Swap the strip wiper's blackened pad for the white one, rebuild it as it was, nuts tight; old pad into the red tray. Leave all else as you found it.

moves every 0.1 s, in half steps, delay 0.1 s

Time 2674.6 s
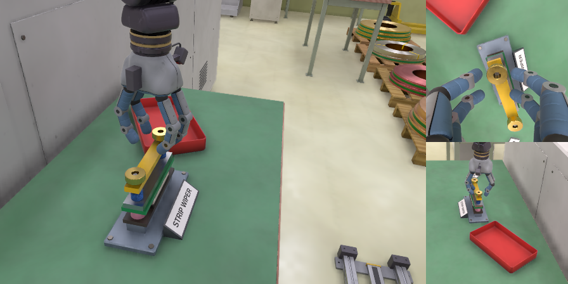C533 R481576372500600500586500450041t519471647i518528647m482528647r482472647e537456322

hold
hold
Rt500505500i500496500m500497500r500504500
Rt500506500i500494500m500495500r500505500
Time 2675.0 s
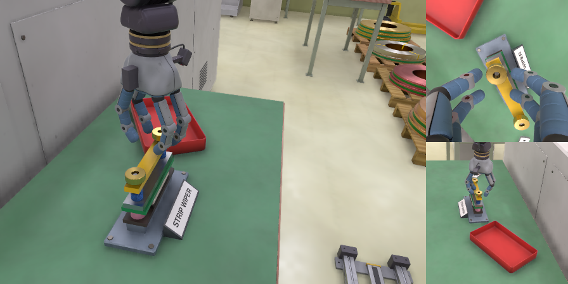C533 R481576372500600500583500445041t519471647i518528647m482528647r482472647e537456321

Rt500506500r500505500
Rt500506500i500494500m500495500r500505500
Rt500505500i500494500m500495500r500505500
Rt500501500m500495500r500505500
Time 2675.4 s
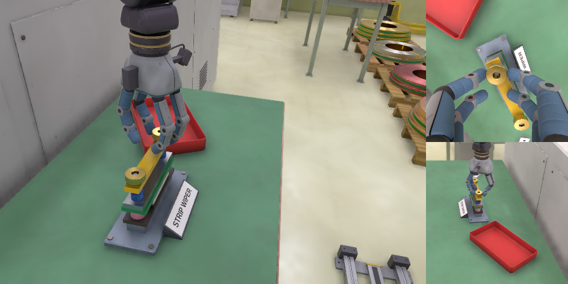C533 R481576372500600500583500445027t519479647i518522647m482522646r482479647e537456321

Rt500505498i500494498m500496499r500505499
Rt500510496i500488495m500491496r500510496
Rt500513495i500483493m500487494r500513494
hold
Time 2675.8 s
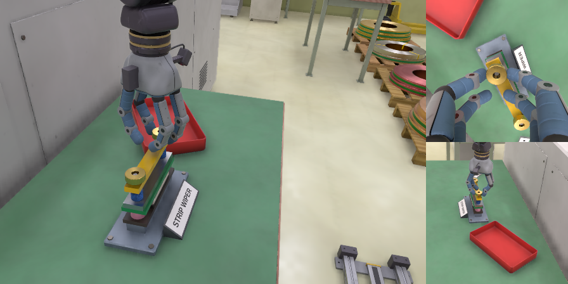C533 R481576372500600500583500445025t519480647i518520646m482513643r482488643e537456322

R500500500500496500500t500514496i500482494m500492498r500508498
R502500498500486500500
R504500498500470500500m500498500r500502500
R508500497500450500500t499511496i500485495m500500501r500499500
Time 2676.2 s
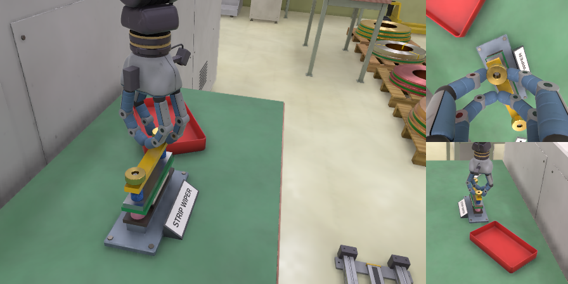C533 R481576372500600500589500454024t519480647i518520647m482507642r482494642e537456321

R512500497500426500500t499508497i500488496m500504501r500496501
R516498498500402500500t499506498i500491497m500506502r500494502
R516498500502388500500t499505498i500493498m500507502r500493502
R517500504502382500500i500494498m500506502r500494502
